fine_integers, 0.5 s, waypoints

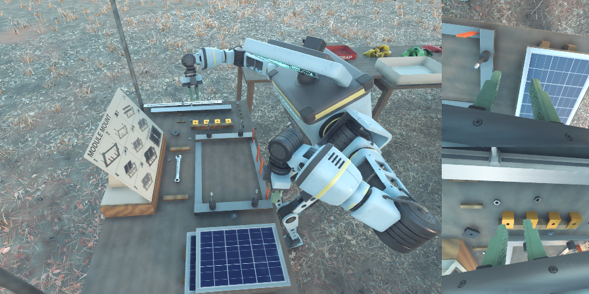R 505 -456 922, -4 45 -89, -99 -14 -3, 24. L 363 331 1023, 1 0 -100, 26 97 0, 42. Base. Camera 625 728 1643, -16 -71 -69, -97 23 0
50514,-45645,92152,-21016,18125,4704,2392,36331,33129,102340,4145,31068,-27,4220,0,0,0

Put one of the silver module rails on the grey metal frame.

51848,-54334,88738,-17204,19677,5605,2392,36337,33129,102339,4145,31072,-20,4220,-9,6,0
